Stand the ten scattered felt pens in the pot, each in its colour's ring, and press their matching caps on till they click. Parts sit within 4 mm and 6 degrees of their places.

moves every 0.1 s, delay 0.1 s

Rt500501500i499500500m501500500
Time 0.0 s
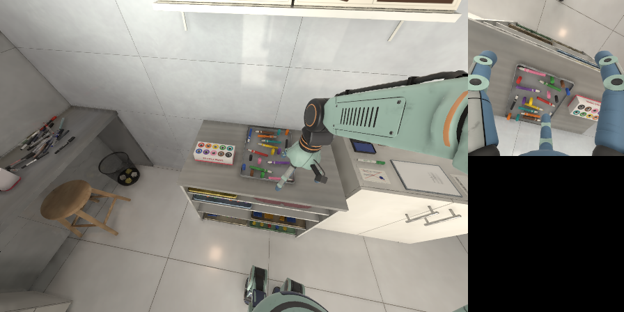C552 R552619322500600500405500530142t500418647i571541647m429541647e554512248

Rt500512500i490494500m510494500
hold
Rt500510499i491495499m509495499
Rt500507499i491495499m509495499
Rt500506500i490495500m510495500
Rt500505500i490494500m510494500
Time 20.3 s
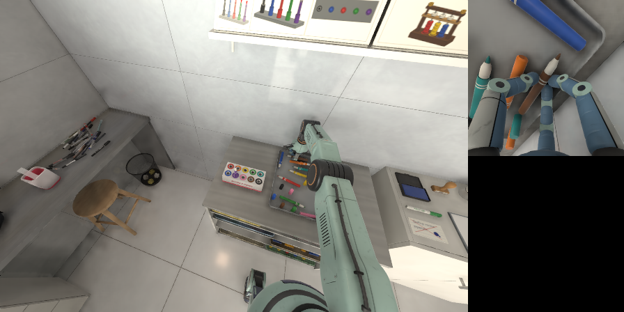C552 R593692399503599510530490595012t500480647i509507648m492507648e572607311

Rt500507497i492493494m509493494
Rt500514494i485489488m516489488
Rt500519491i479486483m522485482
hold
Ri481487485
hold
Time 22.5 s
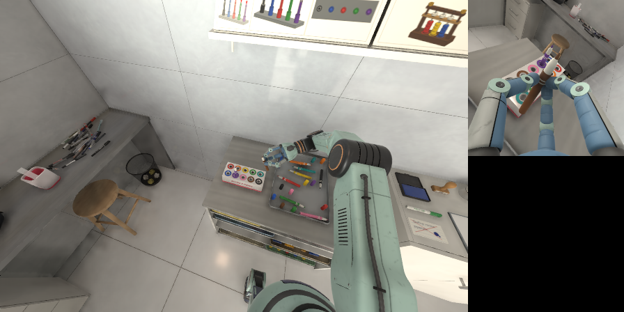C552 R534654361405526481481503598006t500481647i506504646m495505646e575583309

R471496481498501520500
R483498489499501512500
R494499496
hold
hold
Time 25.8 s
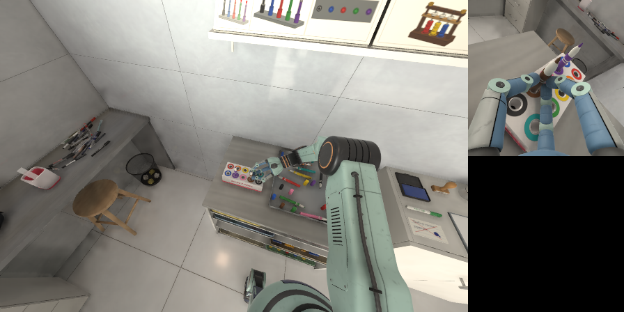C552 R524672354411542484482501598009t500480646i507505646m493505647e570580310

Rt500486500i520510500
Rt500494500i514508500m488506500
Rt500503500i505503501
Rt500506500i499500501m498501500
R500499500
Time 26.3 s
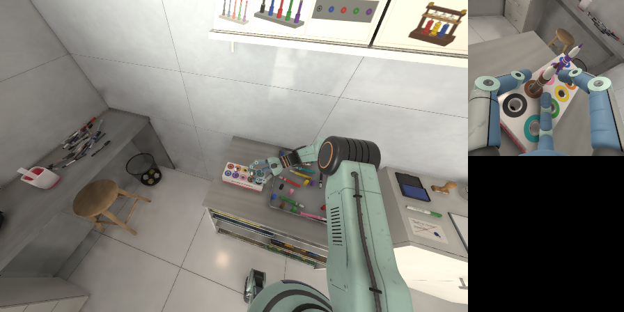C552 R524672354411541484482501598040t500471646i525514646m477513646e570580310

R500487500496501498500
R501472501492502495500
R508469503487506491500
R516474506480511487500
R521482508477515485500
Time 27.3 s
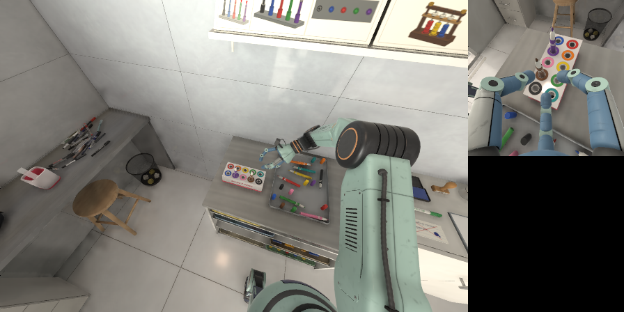C552 R540657360424564485530553579037t500473646i523513647m477513647e572562303

R526498510481522486500
R526500510482523486500
R526501510482523487500
R526502510483524488500
R527502510484525487500
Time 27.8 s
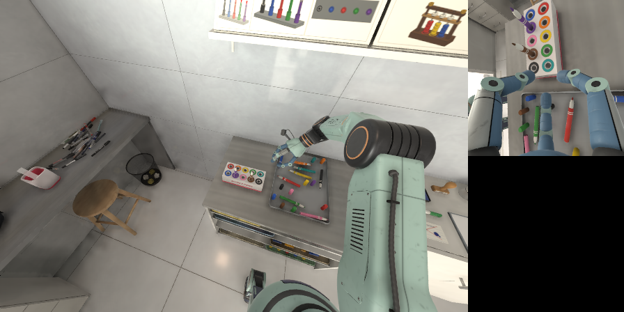C552 R554657365437577490569562536037t500473646i523514647m477513647e575561302

R527502509485525487500
R526504510485526488500
R526505510486527489500
R526505509487527489500
R526506509488528489500
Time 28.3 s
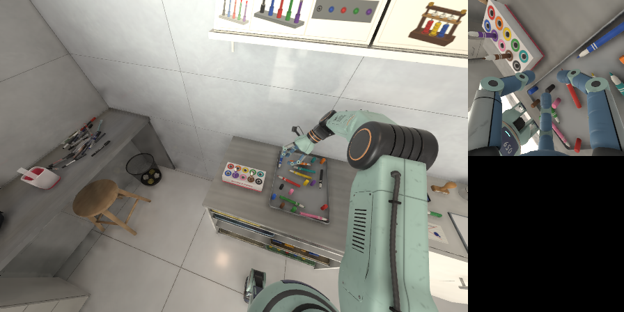C552 R570659370451587494586547481037t500473646i523514647m477513647e578563302

R525507509489528489500
R526508510490528489500
R526508510491528490500
R526509509491530490500
R525510509492531490500
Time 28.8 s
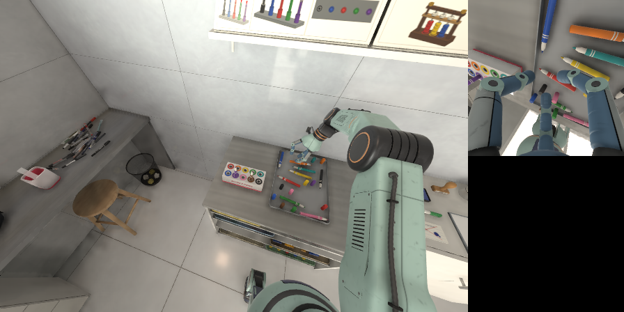C552 R586664376468595498565520426037t500473646i523514647m477513647e580568303

R524511509494529490500
R524513509494530491500
R523514509495530491500
R522517508496530491500
R520519508496530492500
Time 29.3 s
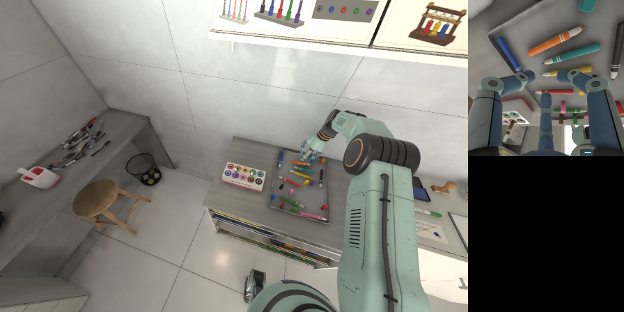C552 R598670381483598501522505403037t500473646i523514647m477513647e582576305

R516522506497528493500
R510523504498523494500
R505515502499514496500
hold
R500500500
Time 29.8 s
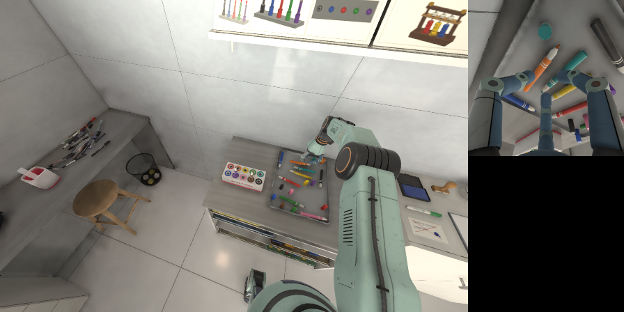C552 R604679383493600501483500401037t500473646i523514647m477513647e582584307

hold
R500501500
R500509500500503503500
R500519500501506507500
R501524500501505506500
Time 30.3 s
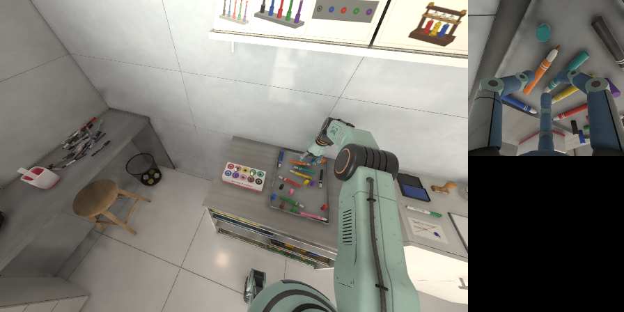C552 R604684383488599502479500402037t500473646i523513647m477513647e584587307

R501524500
R500520500
R500514500
R500506500
hold
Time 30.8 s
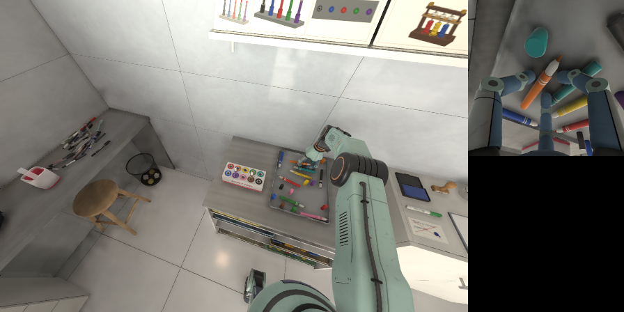C552 R605692383487599503477500403036t500473646i522514646m477513647e585595308

R499504500
Ri502500501
Rt500503500i500498501m503498500
Rt500504500i498498501m504498500
Rt500504500m504498500
Rt500504500i498498501m504497500
Rt500504500i498497501m504497500
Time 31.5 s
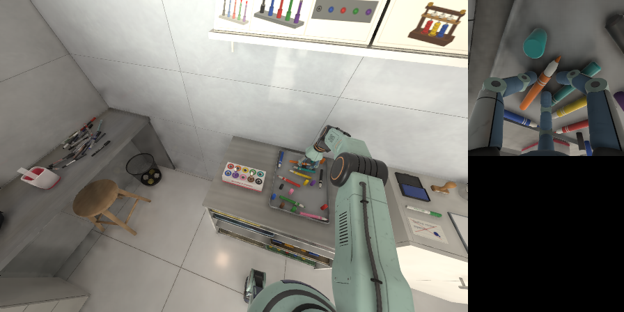C552 R605692383487599503477500403030t500477646i521513646m481511647e585595308

Rt500504500i498497501m504497500
Rt500504500i498497501m505498500
Rt500504500i498498501m505498500
Rt500499500i497498501m501500500
Ri497498500
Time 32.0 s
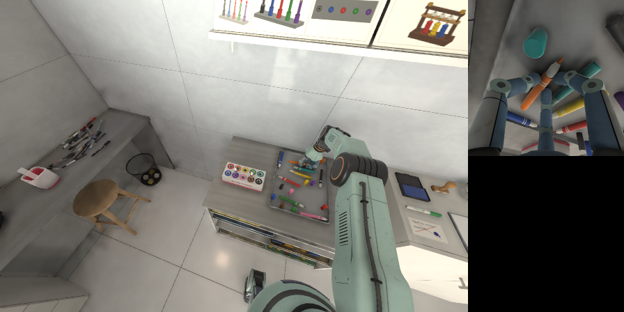C552 R605692383487599503477500403020t500482647i517511646m486509647e585595308

Rt500503499i499498499m504497498
R499503500t500511496i491494495m513492493
Rt500517493i484490491m520488488
Rt500518491i482489489m519487487
hold
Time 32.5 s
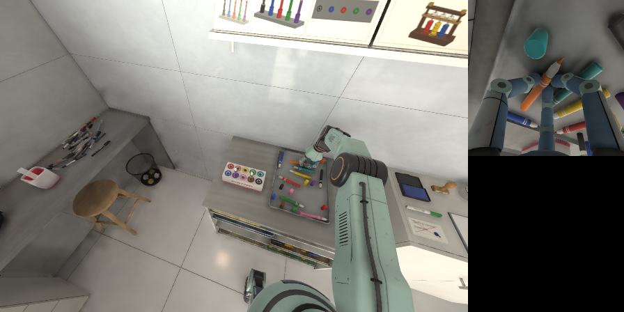C552 R604692383487599503477500403009t500483646i508508643m495508643e585595307

Rt500517491i489490492
hold
hold
R497490499500496497500
R493479499502492493500
R486474499504486488500
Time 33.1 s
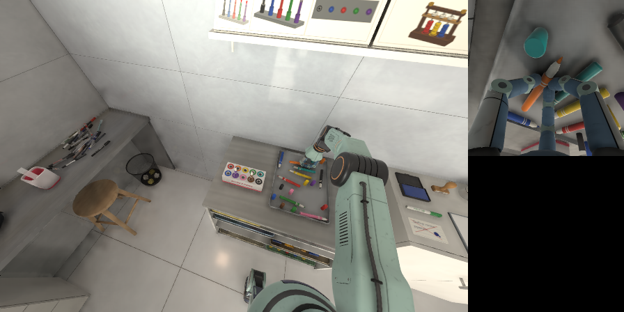C552 R603689383489599503481501402008t500484646i507508642m496508643e582588307

R479477496505480485500
R474480495506476485500
R471480495507474486500
R470480495507473487500
R468481495508472488500
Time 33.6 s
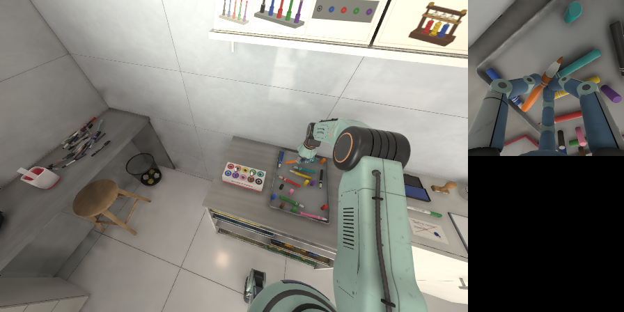C552 R592678381512598516523513404008t500484646i507508642m496508643e569562304

R467482494509471490500
R467482494510471492500
R468483494511472494500
R467483494511471496500
R467483494512471497500
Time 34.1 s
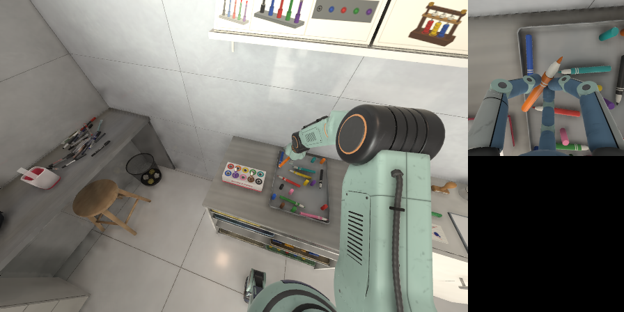C552 R574668379512590541571521433008t500484646i507508642m496508643e561545295

R467483494512472498500
R465484493513471500500
R463486493513471502500
R464487492513471503500
R466487494513472504500
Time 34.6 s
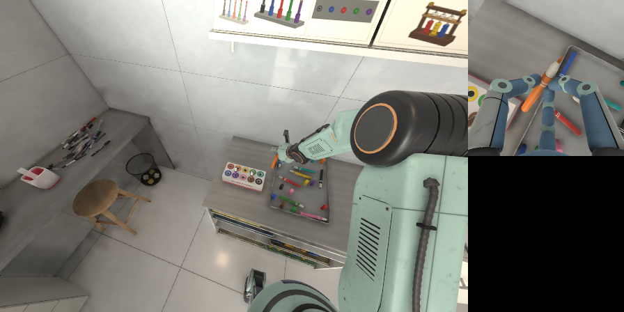C552 R554658377486577562595529486008t500484646i507508642m496508643e560538289

R467487495513472505500
R467488495514472507500
R467489496514473508500
R469490497514473508500
R470491497514472509500
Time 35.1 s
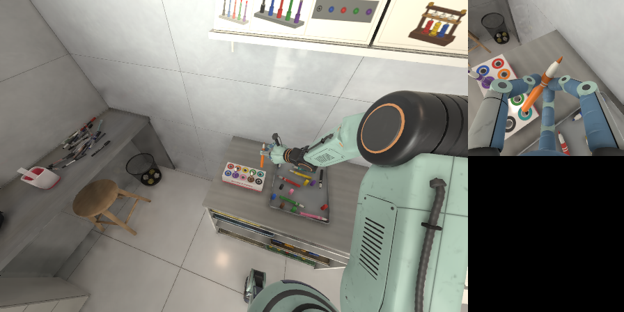C552 R534650374446557562584534542008t500484646i507508642m496508643e563541292

R471493498514473510500
R472495499514473509500
R473497499515473509500
R475499499515473509500
R477501499515473509500
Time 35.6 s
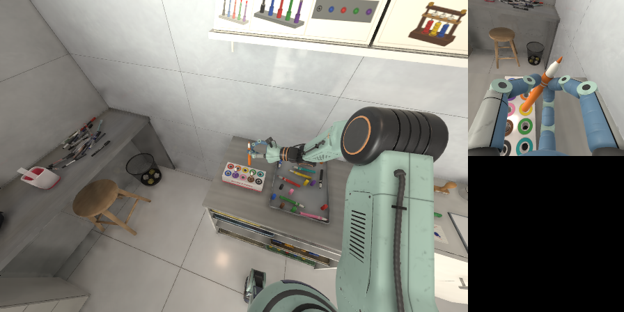C552 R518646371412532536545527585008t500484646i507508642m496508643e566557302

R479504499515474508500
R481507499514475506500
R486511500513478505500
R491513500511482504500
R496509500506491502500
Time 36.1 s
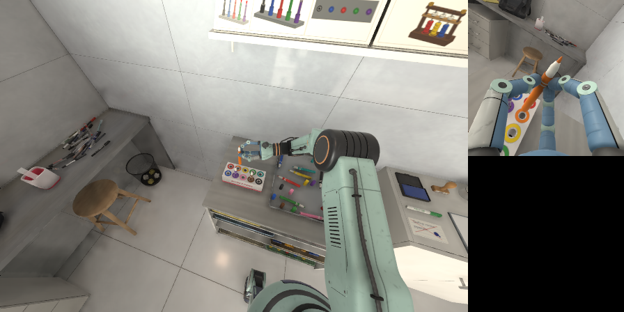C552 R508649370401516498499505600008t500484646i507508642m496508643e563580311

R499503500502497501500
hold
hold
R500510502499501501500
R500519503
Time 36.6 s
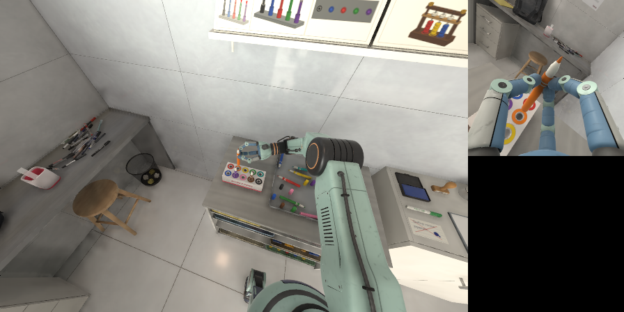C552 R507651370401515493493501600008t500484646i507508642m496508643e563584312

R500522502499500501500
R500519500
R500517499
R500515500
R500516500
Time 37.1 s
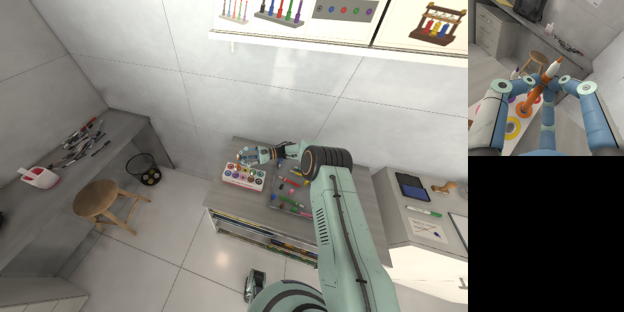C552 R507662370401514493493502600008t500484646i507508642m496508643e563594313

R500518500500500498500
R499516500501500490500
R499513500501500483500
R500510500501500483500
R500508500501500486500
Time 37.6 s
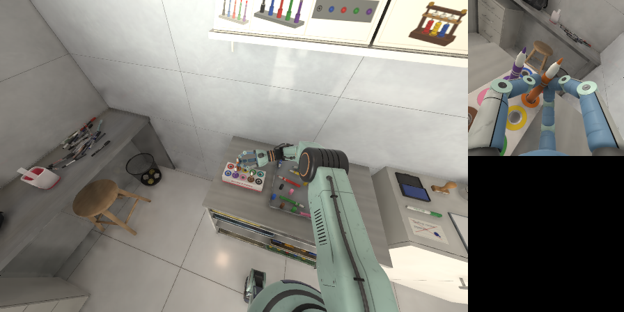C552 R507670370405529493494502600008t500484646i507508642m496508643e561591313

R500505500501500487500
R499502500501500488500
R499501500500500493500
hold
hold
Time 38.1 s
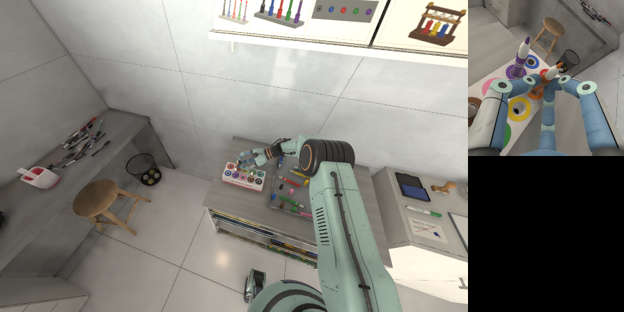C552 R507673370411546494494502600008t500484646i508508642m497508643e559584312

R500500500
Rt500513494i492493495m509491493
Rt500504498i497498498m503496498
Rt500499500i501500500m499500500
Rt500497500i503501500m497502500
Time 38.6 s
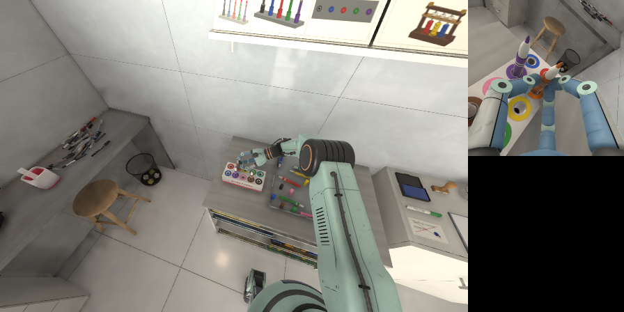C552 R507673370411546494494502600009t500483646i508508642m496508644e559584312

Rt500495500i504502500m496503500
Rt500492500i511504503m488505502
Rt500492500i513504503m487504502
Rt500497500i509503503m488502502
Ri504501502
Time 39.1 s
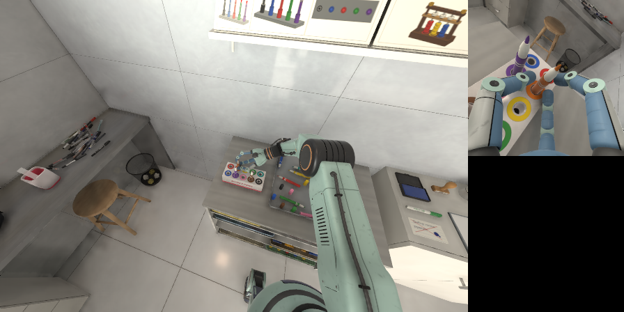C552 R507673370411546494494502600032t500473646i520512645m482512645e559584312

Rm496500501
R502499500i501500501
R512494500501502500500
R523489501502505500500
R525490500505511498500
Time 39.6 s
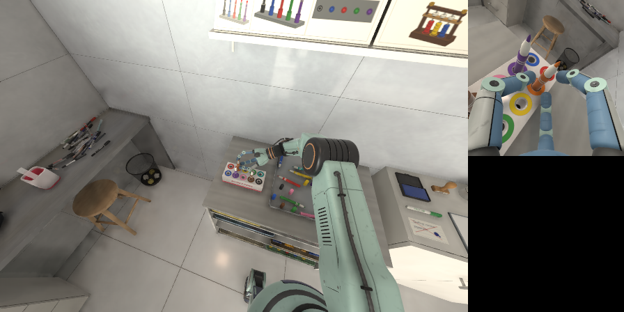C552 R512670370411546498498501600034t500475646i522513647m479512646e562580311

R523494499507517496500
R522498498508519493500
R524499498508518490500
R525499498508516488500
R526500499507515485500
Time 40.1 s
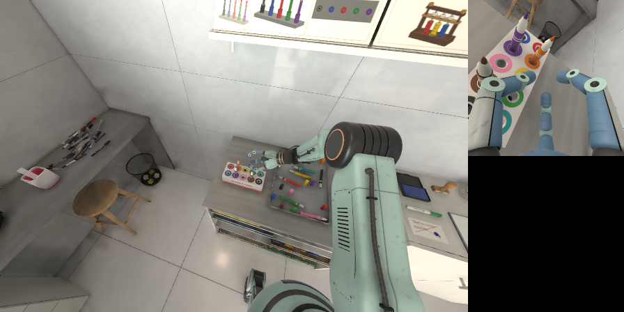C552 R525669371423555532528484595034t500475646i522513647m479512646e566562304

R526500499506513483500
R525500499505511482500
R525500499504510481500
R527500499503510479500
R527501499501509479500
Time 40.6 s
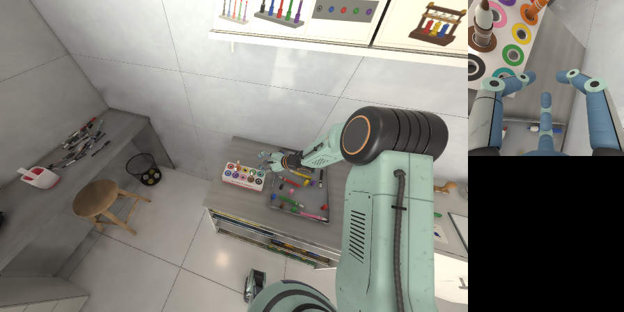C552 R541670371455573552539463585034t500475646i522513647m479512646e564548297

R528501500499507479500
R529502501497506479500
R530502501496506479500
R531502501493506479500
R532502502491507481500
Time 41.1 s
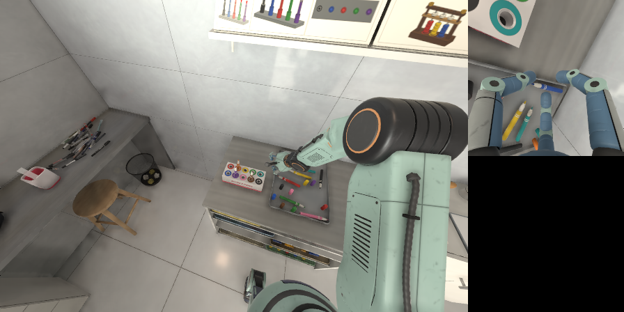C552 R558671370492586550532455583034t500475646i522513647m479512646e560543294

R529502503491506486500
R521502503492504491500
R517502503491503494500
R517502502491503495500
R525504502489505495500
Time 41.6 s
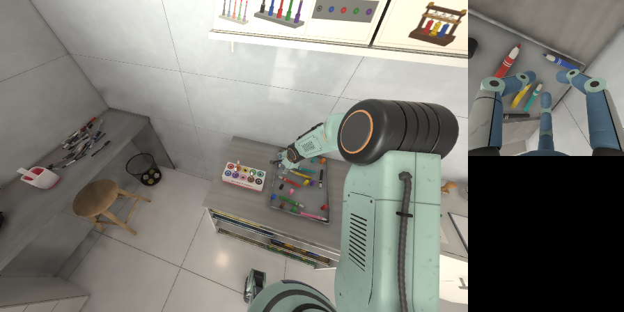C552 R571673370511593535532463587034t500475646i522513647m479512646e560546296

R535506502485507497500
R539509502482507502500
R535511502482506507500
R527511501486504510500
R517511500490502510500
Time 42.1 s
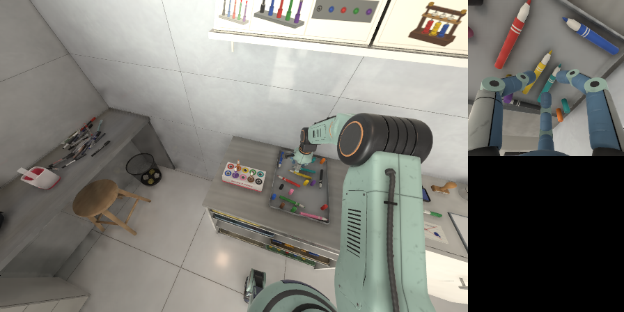C552 R588678370507600505542492590034t500475646i522513647m479512646e570559302

R509509500494501508500
hold
hold
R500501499
R500510499
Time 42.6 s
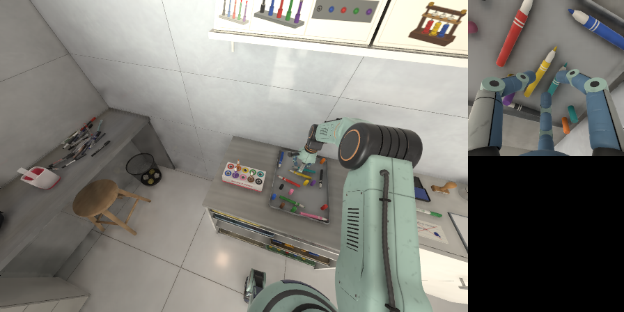C552 R590680370500600500543500590034t500475646i522513647m479512646e573565304

R500520500
R500525500
R500524500
R500518500
R500511500
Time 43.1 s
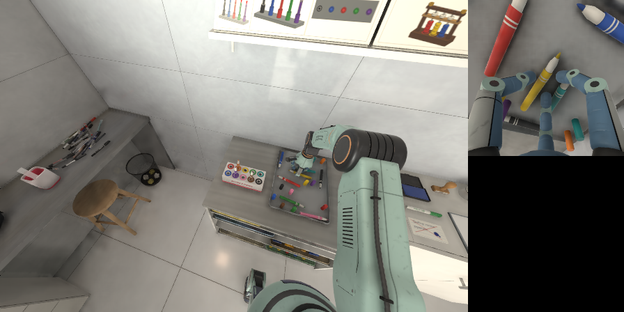C552 R590691370500600500543500590034t500475646i522513647m479512646e574572306

R500506499
hold
hold
Rt500504500i496498500m504498500
hold
Rt500504500m504498500
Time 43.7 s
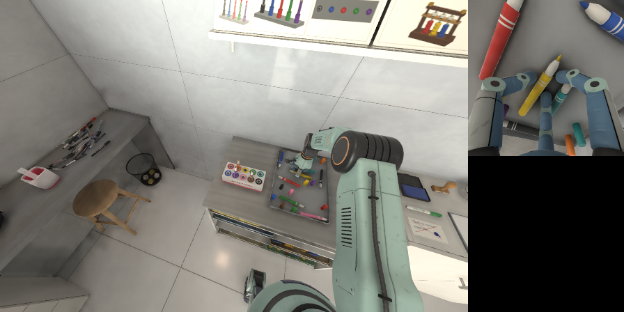C552 R590692370500600500543500590030t500477646i521512647m481511646e574573307

Rt500504500i496497500m504498500
Rt500504500i496497500m504498500
Rt500504500i496497500m504498500
Rt500504500i495497500m504497500
Rt500501500i499499500m500499500
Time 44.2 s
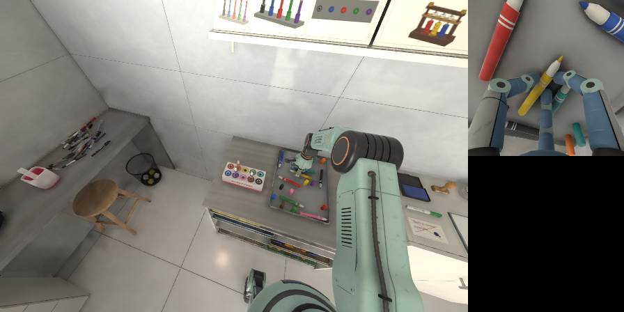C552 R590692370500600500543500590021t500482647i518510647m485509647e574573307

Rt500506497i491495496m507495496
Rt500513493i484490490m515490490
Rt500517491i479487487m520487487
Rm516488489
Ri489490492
